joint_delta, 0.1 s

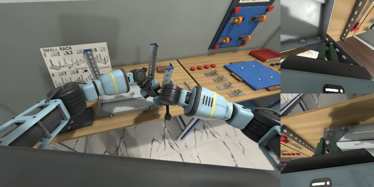R joints 79 28 -80 105 39 -86 57, 513 -92 76, 45 -1 -89, -28 95 -15, 18. L joints 86 10 -83 62 102 -56 -127, 545 -80 79, -5 -65 -76, 24 -74 63, 12. Torso joints 477. Base. Head 5 49. Camera 142 7 575, 66 5 -75, 8 -100 0

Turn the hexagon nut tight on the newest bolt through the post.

R526463452489462431509500 L501500500502500500502488 B500500500 E500500
